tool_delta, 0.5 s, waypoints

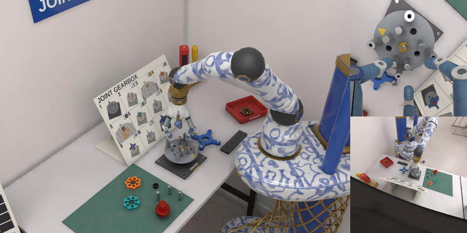R 11 1025 1201, 0 100 1, -83 0 56, 58, tips 0 -37 147, 32 19 147, -32 19 146. Base. Camera 1148, 0 62 78, 100 0 0

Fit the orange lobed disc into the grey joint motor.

R640533517500502462501t500500500i500500500m500500500 B500500500
